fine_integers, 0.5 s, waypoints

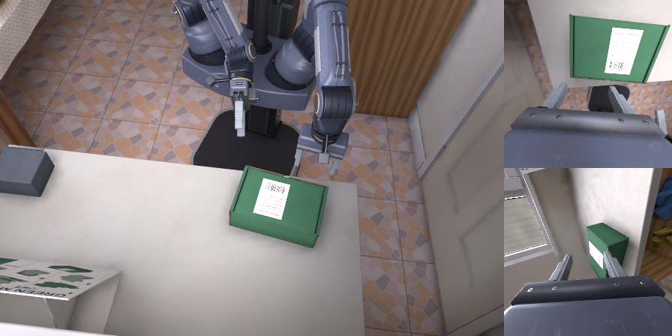R 423 105 925, 86 35 -38, -39 -4 -92, 60. L 477 331 948, 0 0 -100, 9 -100 0, 80. Base. Camera 1107 352 1790, -54 -16 -82, -36 93 5
42342,10494,92454,-16145,12231,-7010,6036,47721,33132,94832,-31362,-1458,-13,7956,0,0,0

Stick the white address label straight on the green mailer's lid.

42364,10464,92459,-16139,12236,-7009,6036,46681,35575,96538,-31346,-1453,39,7956,9,-2,4
